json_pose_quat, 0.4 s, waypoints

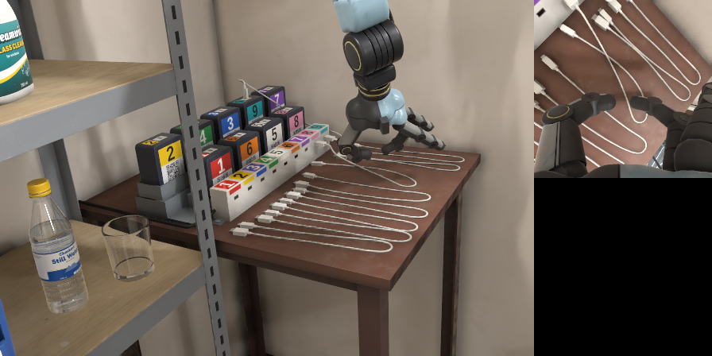R 501 -289 58, 11 -43 -89, -85 -51 14, 21, tips 0 -23 158, 30 125 157, 0 21 160, -30 125 157. Base. Camera 191 822 484, 43 -82 -37, -90 -43 -9
{"arm": {"position": [0.501, -0.289, 0.058], "rotation": [0.169, 0.855, -0.465, 0.155], "gripper": 0.021, "thumb": [0.000, -0.023, 0.158], "index": [0.030, 0.125, 0.157], "middle": [0.000, 0.021, 0.160], "ring": [-0.030, 0.125, 0.157]}, "base": [0.000, 0.000, 0.000]}

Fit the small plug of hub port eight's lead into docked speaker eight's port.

{"arm": {"position": [0.557, -0.303, 0.071], "rotation": [0.120, 0.943, -0.243, 0.193], "thumb": [0.000, -0.023, 0.157]}}
